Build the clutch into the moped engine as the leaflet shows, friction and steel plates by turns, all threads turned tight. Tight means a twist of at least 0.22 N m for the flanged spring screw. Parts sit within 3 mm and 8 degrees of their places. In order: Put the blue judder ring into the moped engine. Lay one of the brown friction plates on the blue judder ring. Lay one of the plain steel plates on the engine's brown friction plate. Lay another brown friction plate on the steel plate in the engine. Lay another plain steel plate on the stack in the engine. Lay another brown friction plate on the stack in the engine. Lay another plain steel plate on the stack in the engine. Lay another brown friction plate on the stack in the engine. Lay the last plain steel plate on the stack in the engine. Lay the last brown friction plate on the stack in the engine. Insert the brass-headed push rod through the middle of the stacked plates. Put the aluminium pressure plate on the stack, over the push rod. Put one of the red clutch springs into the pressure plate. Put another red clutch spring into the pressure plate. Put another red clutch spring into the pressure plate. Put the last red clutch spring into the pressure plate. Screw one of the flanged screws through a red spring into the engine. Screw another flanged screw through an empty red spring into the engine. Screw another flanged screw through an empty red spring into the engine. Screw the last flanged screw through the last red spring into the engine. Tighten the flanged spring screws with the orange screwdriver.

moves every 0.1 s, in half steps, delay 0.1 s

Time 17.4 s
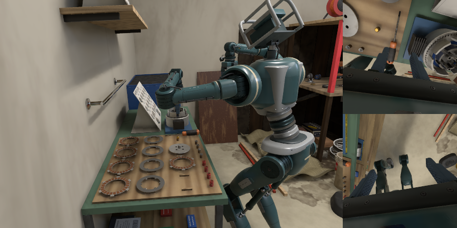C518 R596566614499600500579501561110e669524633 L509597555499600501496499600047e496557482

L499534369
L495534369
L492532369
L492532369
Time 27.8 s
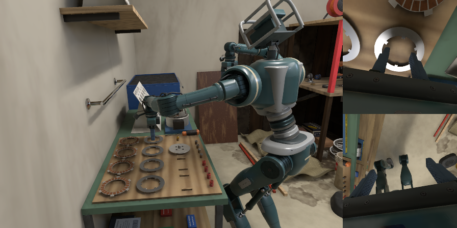C518 R596566614499600500579501561110e668524632 L472630541500600500496500600044e498562472

hold
hold
hold
L498500501501500502515
hold
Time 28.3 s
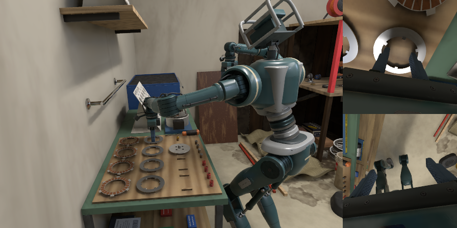C518 R596566614499600500579501561110e668524632 L472631541500600500496500600044e499563472

hold
hold
L502490499
L502474499
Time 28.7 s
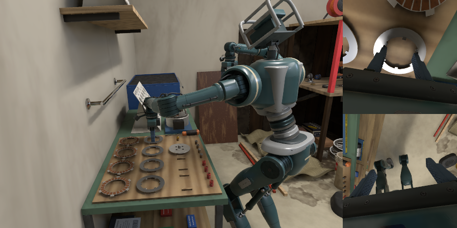C518 R596566614499600500579501561110e668524632 L472630541500600500496500600056e499563472

L503448505
L506426513
L516408530
L532400551
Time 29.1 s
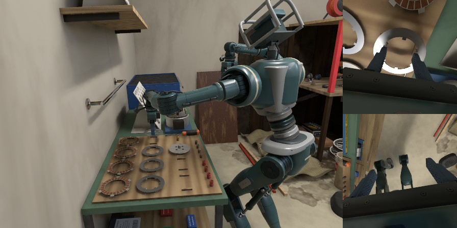C518 R596566614499600500579501561110e668524632 L473618543500600500495500600056e498560471

L544402571e487474560
L553412585e488476580
L560430597e493486596
L566452607e500488606
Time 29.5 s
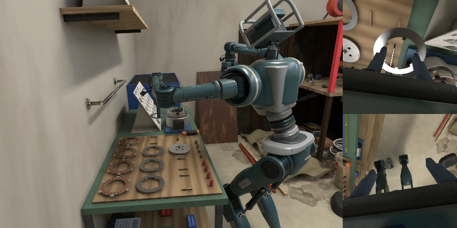C518 R596566614499600500579501561110e668524632 L483598558499600500496500600056e496556483

L569470612
L571486616
L568496611
L562502600
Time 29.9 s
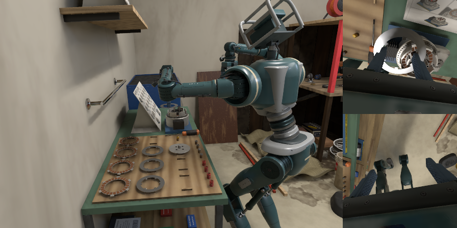C518 R596566614499600500579501561110e668524632 L498593583500600500496500600056e498554506

L549506580
L536514558
L520514532
L507508512
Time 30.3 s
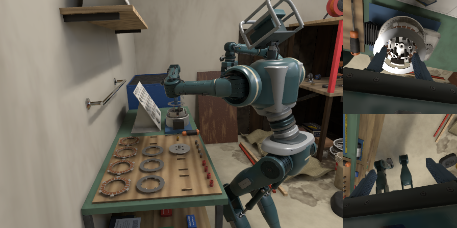C518 R596566614499600500579501561110e668524632 L508595598500600500496500600056e505555525

hold
hold
L500520500500498500500
L500538500e499510494
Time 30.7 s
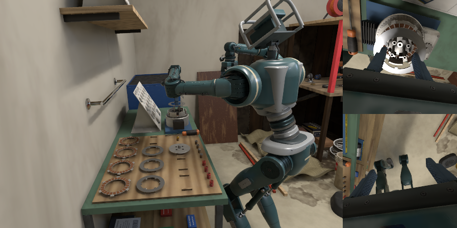C518 R596566614499600500579501561110e668524632 L508596599500600500495500600056e505555525

L500542500
L500534500
L500528500
L500518500
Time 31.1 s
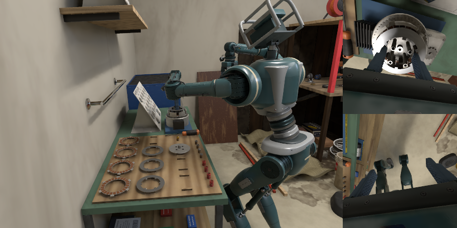C518 R596566614499600500579501561110e668524632 L508604599500600500495500600056e505557524

L500508500
hold
hold
L500500500500500500490
L500500500500500500490
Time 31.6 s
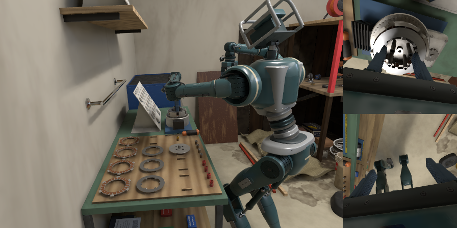C518 R596566614499600500579501561110e668524632 L508606599500600500495500600056e505559524

hold
L500500500500500500503
hold
hold
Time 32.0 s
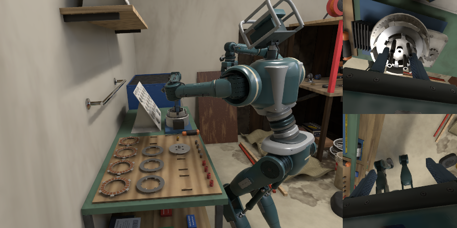C518 R596566614499600500579501561110e668524632 L508606599500600500495500600047e505559524

hold
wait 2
L500472500
L495444496500500500497
L475440475
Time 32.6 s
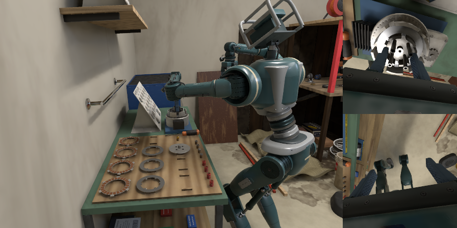C518 R596566614499600500579501561110e668524632 L508604599500600500495500600049e505558524

L451458451
L425480429
L416496418
L415514409e474498413
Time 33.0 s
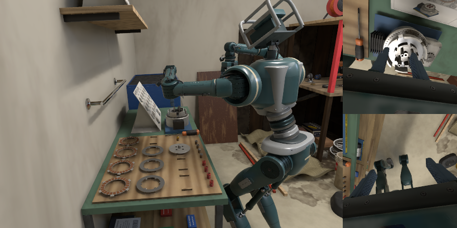C518 R596566614499600500579501561110e668524632 L499594590499600500495500600046e501554516

L419524407
L425536405
L432546405
L435554406
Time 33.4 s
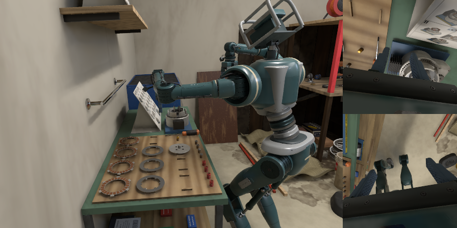C518 R596566614499600500579501561110e669524632 L481599570500600500495500600046e496556497

L437556410
L431556415499502498500
L422554423
L417546441
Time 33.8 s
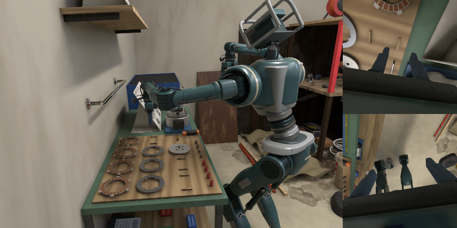C518 R596566614499600500579501561110e669524632 L465612549501600500496500600046e497560480

L421536459e500502507
L436524476
L453516484
L474510492
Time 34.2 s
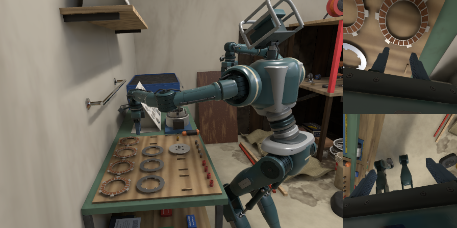C518 R596566614499600500579501561110e669524632 L451619541501600500496500600046e497560482

hold
hold
L500498500
hold
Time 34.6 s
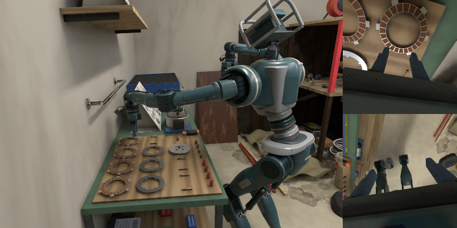C518 R596566614499600500579501561110e668524632 L448620540500600500496500600046e497561483

hold
L480514498
L458530497
L455540500
L462538500
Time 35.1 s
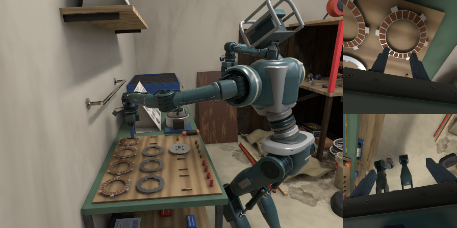C518 R596566614499600500579501561110e668524632 L443623539500600500495500600046e497562487

L478532499
L492524498
L497514499
hold
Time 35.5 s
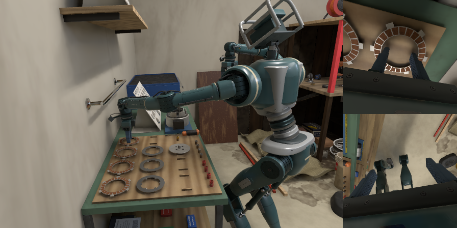C518 R596566614499600500579501561110e668524632 L438630539501600500495500600046e497565495

hold
hold
L500500500500498500516
hold
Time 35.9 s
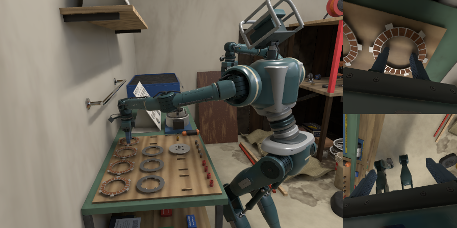C518 R596566614499600500579501561110e668524632 L438630539500600500496500600046e497565495

hold
hold
L502492499
L504476500
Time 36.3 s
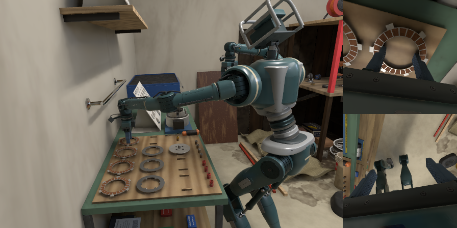C518 R596566614499600500579501561110e668524632 L438630539500600500495500600059e497565495

L519464505
L544462510
L570458518
L590450527500500500500e500478446
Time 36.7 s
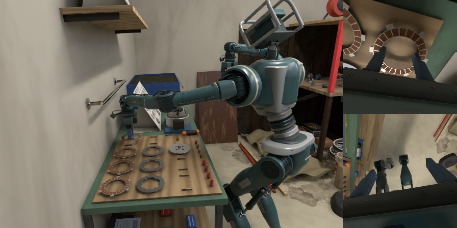C518 R596566614499600500579501561110e668524632 L444623541500600500495500600059e497562485

L592440542
L581430558
L565424575
L557420585
